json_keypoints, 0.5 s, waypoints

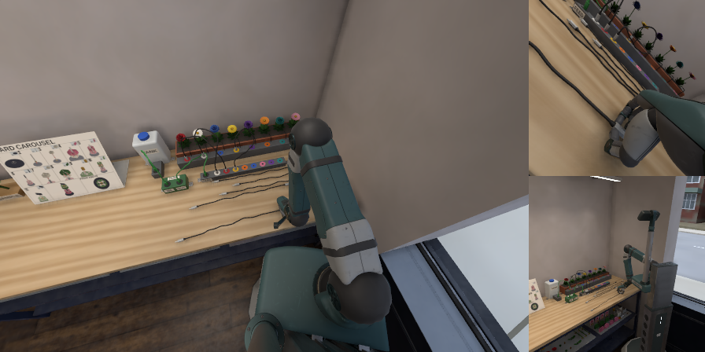R 393 165 -4, 3 -1 -100, 90 44 2, 3, tips 18 33 106, 18 58 108, 6 43 69. Base. Head 10 57. Camera 9 184 893, 53 9 -84, 17 -99 0
{"arm": {"points": [389.7, 166.1, 115.5, 383.2, 159.9, -4.6, 403.5, 169.7, -4.1], "thumb": [17.9, 33.2, 106.3], "index": [18.3, 58.1, 107.6], "middle": [6.3, 43.3, 69.2]}, "base": [0.0, 0.0, 0.000], "head": [0.172, 0.998]}

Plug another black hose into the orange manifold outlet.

{"arm": {"points": [357.2, 182.9, 106.8, 391.2, 155.0, -5.3, 404.5, 170.6, -3.3], "thumb": [17.7, 34.0, 105.9], "index": [18.5, 55.4, 107.1], "middle": [6.2, 43.3, 69.0]}, "base": [0.1, 0.0, 0.000]}
